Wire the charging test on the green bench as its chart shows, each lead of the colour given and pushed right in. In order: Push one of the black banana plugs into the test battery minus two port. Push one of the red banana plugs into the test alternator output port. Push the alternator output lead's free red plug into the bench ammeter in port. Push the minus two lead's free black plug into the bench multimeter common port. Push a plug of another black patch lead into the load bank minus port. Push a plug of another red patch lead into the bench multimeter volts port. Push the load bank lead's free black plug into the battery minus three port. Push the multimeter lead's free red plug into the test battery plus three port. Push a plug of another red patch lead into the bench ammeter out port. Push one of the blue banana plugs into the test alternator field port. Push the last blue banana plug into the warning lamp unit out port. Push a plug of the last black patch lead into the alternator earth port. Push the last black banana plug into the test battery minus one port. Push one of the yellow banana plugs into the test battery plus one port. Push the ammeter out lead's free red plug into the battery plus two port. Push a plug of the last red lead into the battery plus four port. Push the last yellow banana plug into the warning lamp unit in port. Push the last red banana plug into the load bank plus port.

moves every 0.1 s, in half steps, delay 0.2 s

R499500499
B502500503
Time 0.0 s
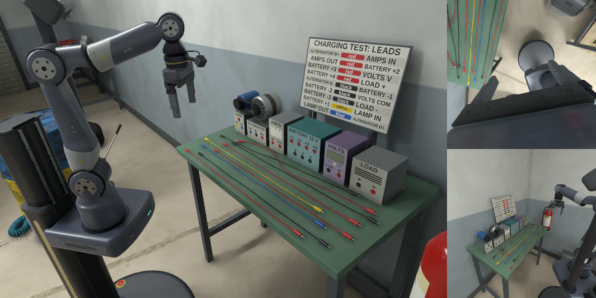C529 R464579462500600500473500404110e382535453

B506498511
B511497521
B516496531
B522495541
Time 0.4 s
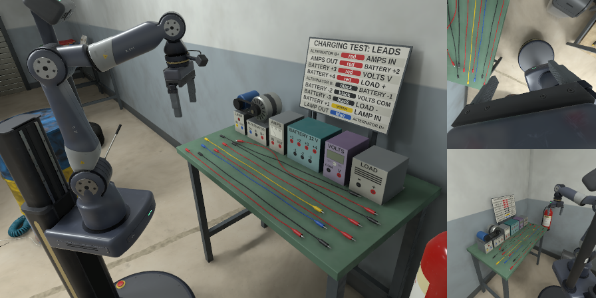C529 R465579463500600500474500403110e383535452

B527493550
B531492558
B535492565
B538492571
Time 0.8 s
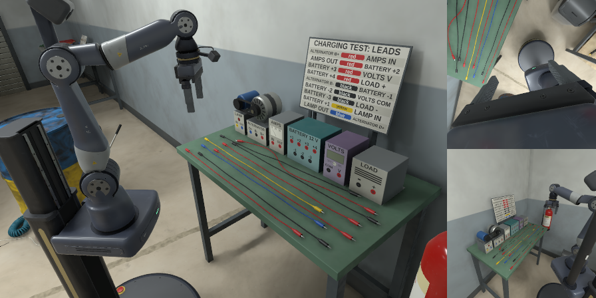C529 R473579472500600500488500401110e392535450

B540492574
B542491578
B542491578
B541491578
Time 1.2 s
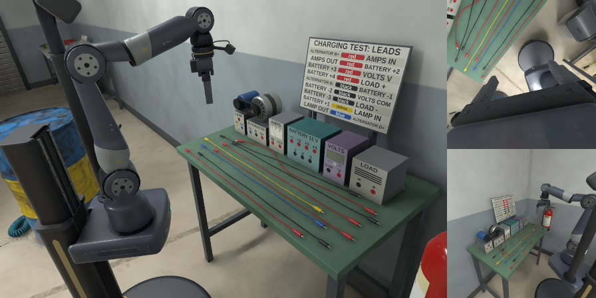C529 R483579487500600500510500401110e408535448

B541491578
B540491574
B537492568
B534493563
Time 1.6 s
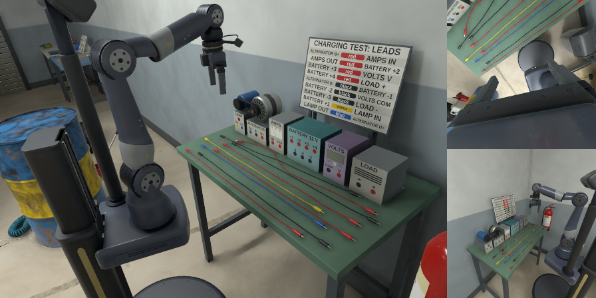C529 R489579506500600500533500406110e426535450

B530493557
B525494548
B521495539
B515496528
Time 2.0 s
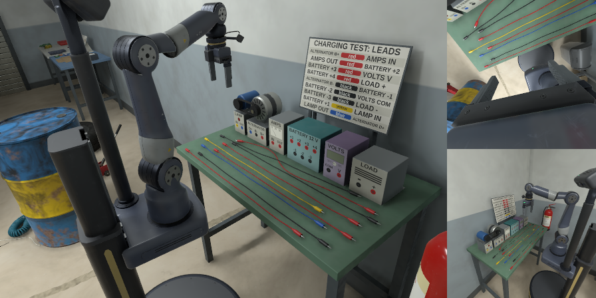C529 R491579521500600500550500414110e439535455

B510497518
B504499508
hold
hold
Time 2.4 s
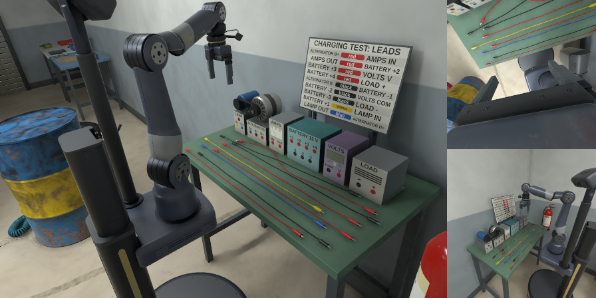C529 R491579527500600500557500417110e446535458

hold
hold
R501502499
R500512497e500512500
R500526497e500528500
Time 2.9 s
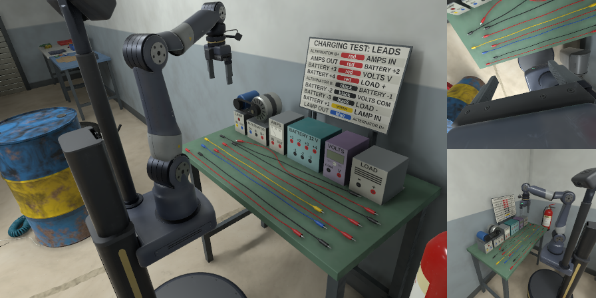C529 R490579528500600500557500418110e446535459

R500538500e500540500
R500548500e500542500
R500552497e499542499
R500544497e499542499
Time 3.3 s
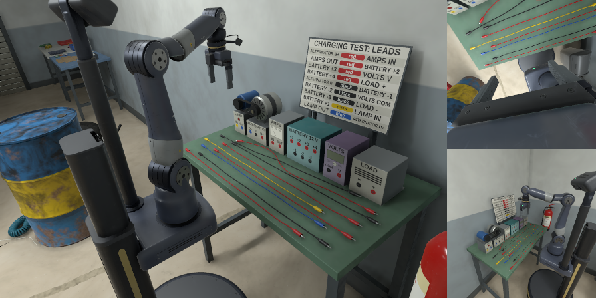C529 R490583527500600500557500418110e446540458

R501542499e500542500
R501540499e500542500
R500540497e500542500
R499540499e500542500
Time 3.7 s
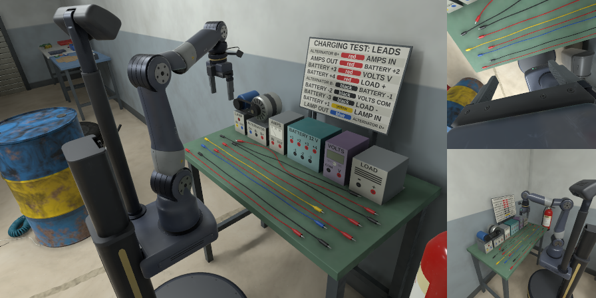C529 R490594528500600500557500418110e446549458

R500542500e500542500
R501538499e500540500
R500532497e501540501
R500518497e501534501
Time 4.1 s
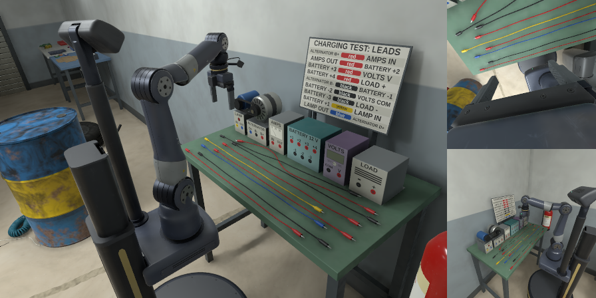C529 R490605528500600500557500418110e446558458

hold
hold
hold
hold
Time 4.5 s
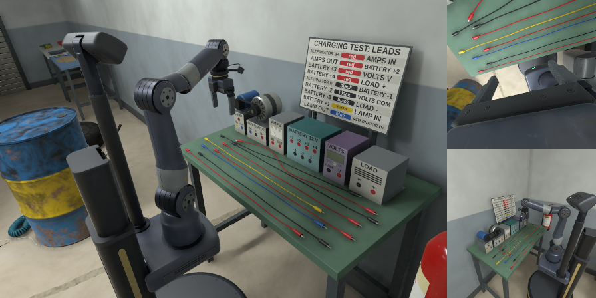C529 R490609527500600500557500418110e446565459

hold
R501508504503498497460
R502518511506496492460
R502528520511492485460
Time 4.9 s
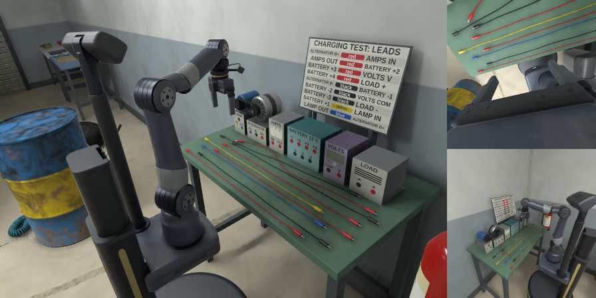C529 R491609528500600500557500418110e446565459

R500538527515488481460
R501544531518486478460
R504548534520486477460
R504548534521486476460
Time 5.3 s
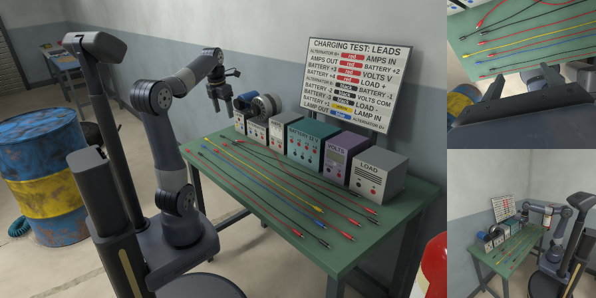C529 R491617533512599509563500422074e444565455

R504546534521486476460
R504546534521486479460
R503542530521488481465
R502532523516490485500
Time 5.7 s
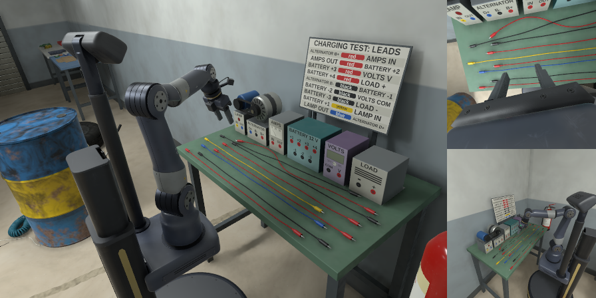C529 R491627541527593526570499429052e442565450

R499520514510494491500
R501510507506498498500
hold
hold
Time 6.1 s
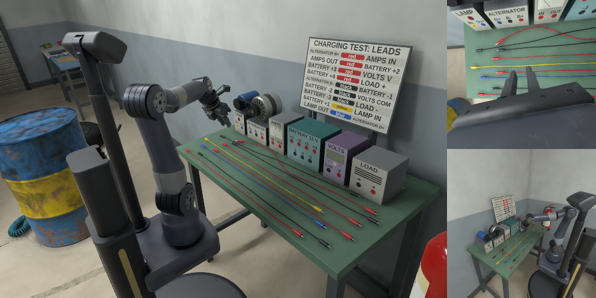C529 R492633545533587537575500433022e441565448

hold
R500504508500494500500
R496510522501488499497
R493518541501478499500
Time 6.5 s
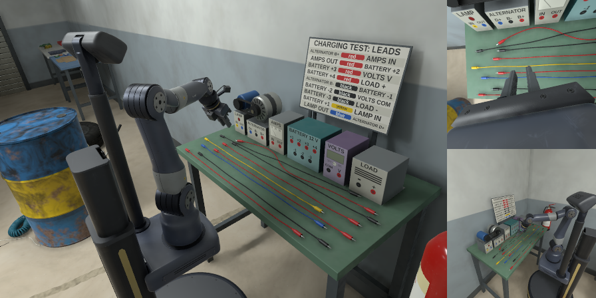C529 R492634546533587537575500434022e441565448

R493522555500472500500
R492524563500468500500
R489524566500464500500
R489526566500464500500
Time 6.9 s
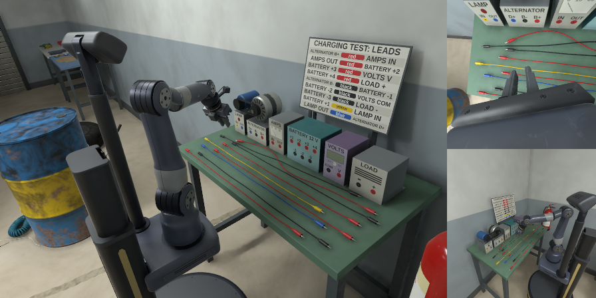C529 R490637554527587542584500445019e444565455

R490526567500466500500
R490524567501466499500
R489524569501464499500
R489524566501464501500
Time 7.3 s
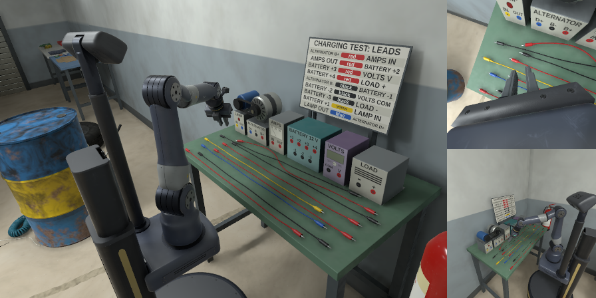C529 R488644571514587547596499472019e449566468

R489524566501464501500
R489524566501466499500
R489526566501466499500
R488528564500464500500
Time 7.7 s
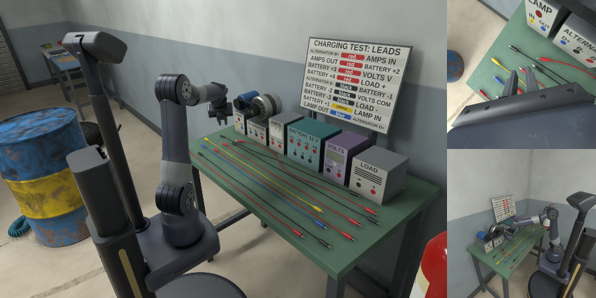C529 R486648584502587550600500496019e455569482

R489530563501464501500
R490532557501466501500
R491538551500466500500
R494544538501466499500
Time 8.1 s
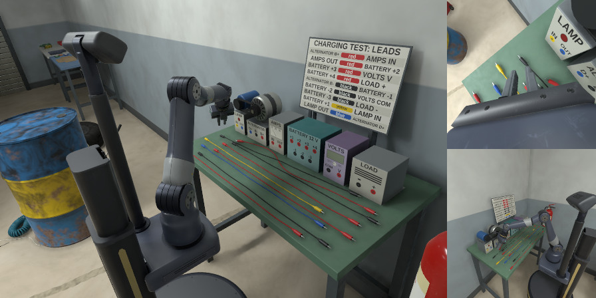C529 R483656601488587548597499526019e461576497

R497548524503470500500
R500540508501478501500
R500528500500486500500
R499512499501492499500
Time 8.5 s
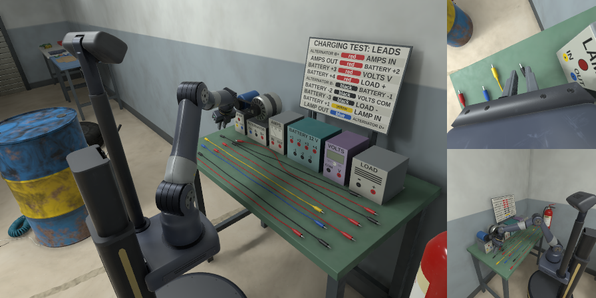C529 R482664608478587544589499546019e466584509

R500502497
R500498497500500500500
hold
hold
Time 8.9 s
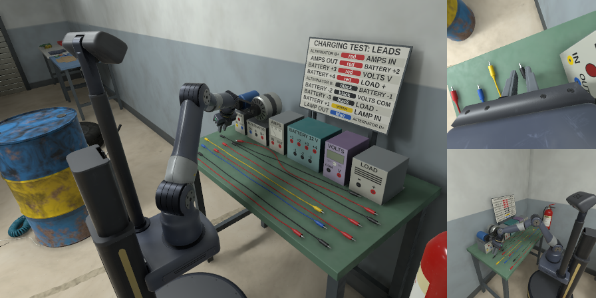C529 R481668609474587543585499553019e467586511

R500504497500494500500
R500510497500488500500
R500520497500482500500
R500528497500478500500
R501532499500484500500
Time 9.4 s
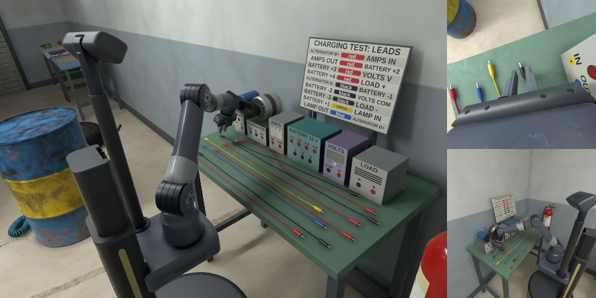C529 R482669609473587542583499555019e468587512

R500532497500492500500
R499520499
R499508499
R499502499
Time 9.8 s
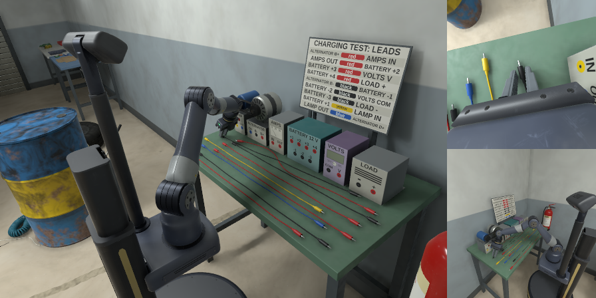C529 R482676609468587538576499565019e471591516

R499502499500500500481
hold
hold
hold
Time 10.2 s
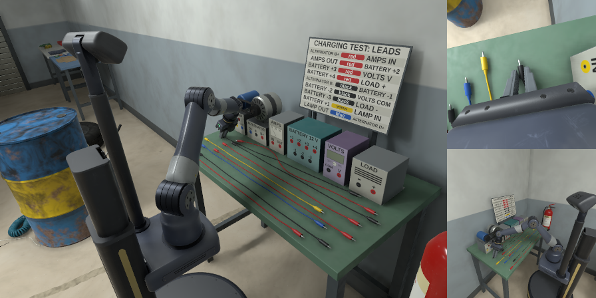C529 R481677608468587537575499566012e471592516

R501500499
R501486499
R502466496500504500500
R505440488501514501500
R513426475501524501500
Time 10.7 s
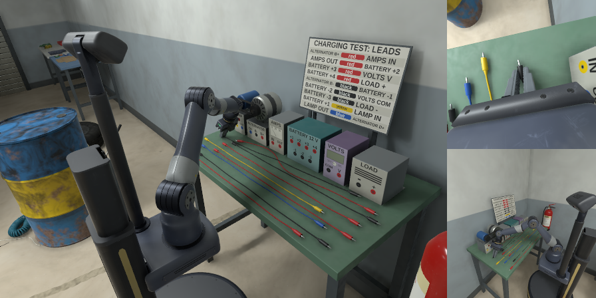C529 R482676609468587538575500566011e471592516

R528432451500532500500
R542442430499534499500
R550452421500536500500
R551460419500536500500
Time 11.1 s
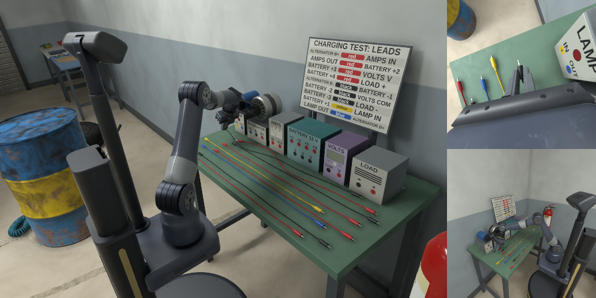C529 R485663603474587543585500553011e468583506

R554468417500536500500
R556476418499536499500
R561486419499536499500
R564492419499536501500
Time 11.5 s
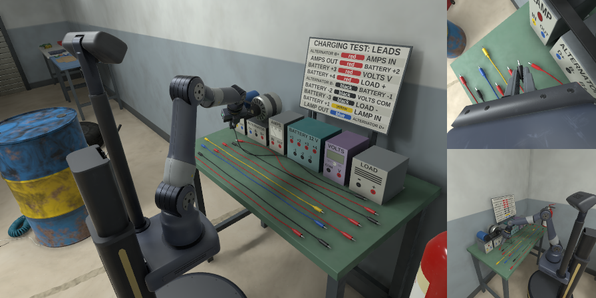C529 R498654584488586549597500524011e465574490

R566496417499536501500
R564498416499536499500
R566500417499536499500
R567500416500538500500
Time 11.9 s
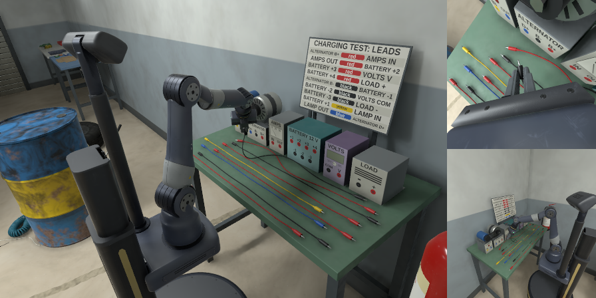C529 R512653566502587550600500497011e462569478

R566500417500536500500
R566500417499536499500
R566504420499536499500
R566508420499536499500
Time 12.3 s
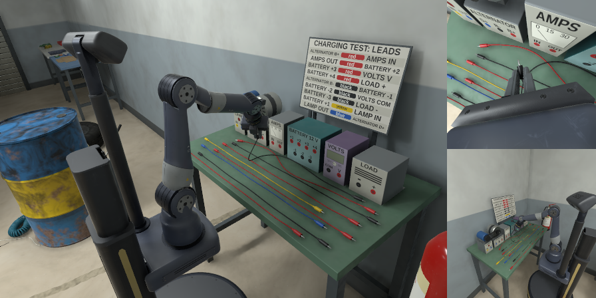C529 R526653548515587548595500470011e460567471

R567514422500536500500
R568522426500536500500
R568530429497538500500
R568536432497538500500
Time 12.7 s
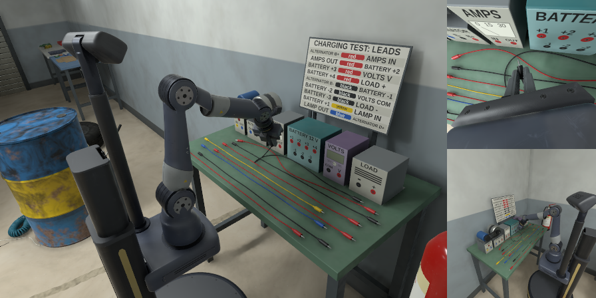C529 R541655531528587542583500445011e461567467

R564542446500536500500
R556544466500532500500
R539540489499524499500
R522532504500516497500
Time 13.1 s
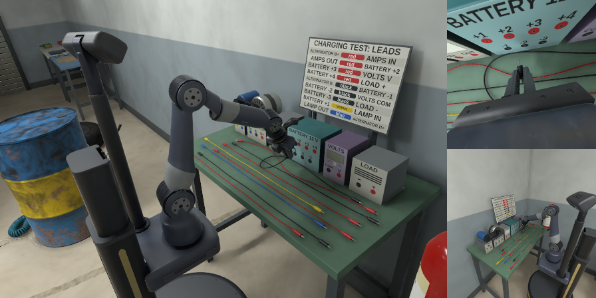C529 R555664518537587532565500424011e468569468

R510518505
R501504501500502500500
hold
hold
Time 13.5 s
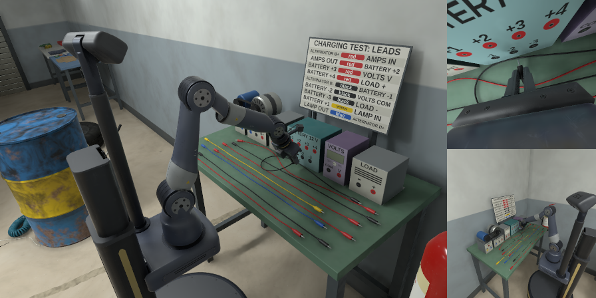C529 R560669518541587528557499418011e474571471

hold
hold
hold
hold
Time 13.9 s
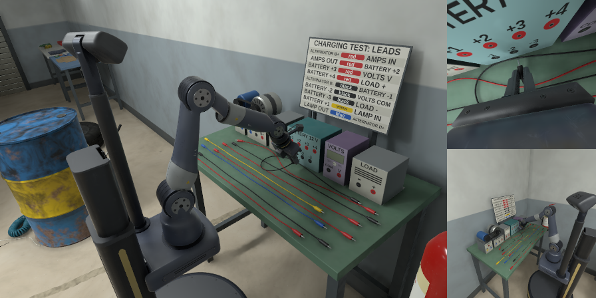C529 R560669518541587528557499418011e474571471

hold
hold
R501500499
R505498506
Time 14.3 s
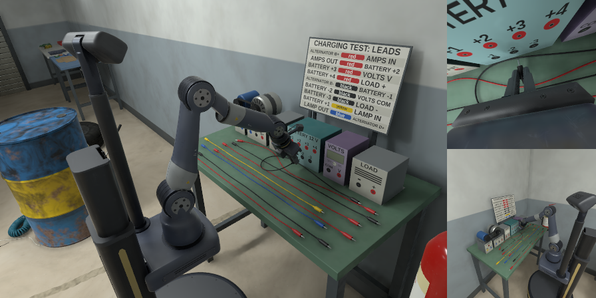C529 R560669518541587528557499418011e474571471

R510498515
R515498516
R516498515
R518498514
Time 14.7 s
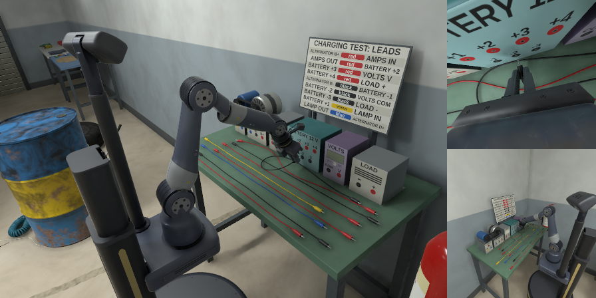C529 R562669520541587528557499418011e475572472

R516498512
R519498512
R519498512
R518498511
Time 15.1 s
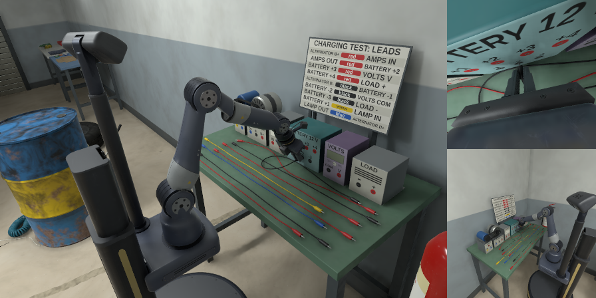C529 R565669523540587527557499418011e478573474

hold
hold
R505498503501500499500
R501500499500500500510
R501500499500500500508
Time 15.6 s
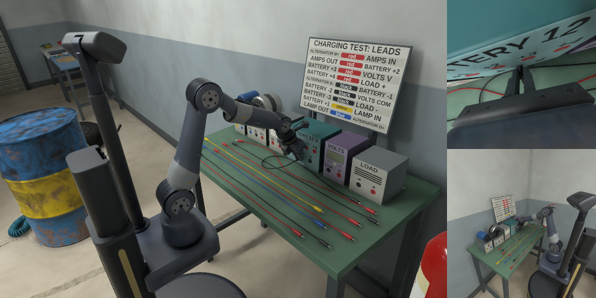C529 R566669523540588527557500418011e480574475

hold
R499498499
R497496497
R492482494
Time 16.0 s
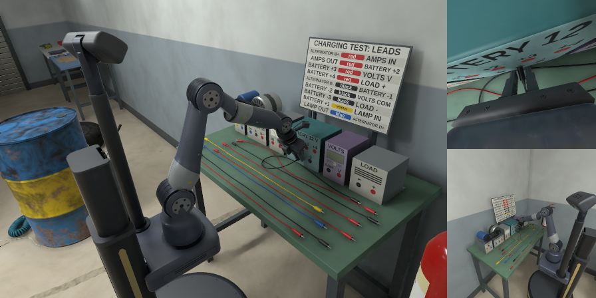C529 R566669524539588527557500418019e480574475

R484468491500498500500
R471450488499486499500
R461442495497474497503
R451448520497466497500
